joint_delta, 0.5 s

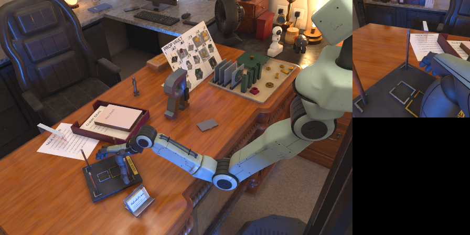R joints 1 31 92 3 -77 40, 802 50 42, 24 43 -87, 87 -50 -1, 115, tips 19 -44 126, 27 155 126, 5 156 127, -16 156 123. Torso joints 477. Base. Camera 267 708 983, 24 -72 -65, -97 -25 -8

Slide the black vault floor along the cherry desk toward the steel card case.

R539441589519488507500t496492493m500500500r494503497 B500500500
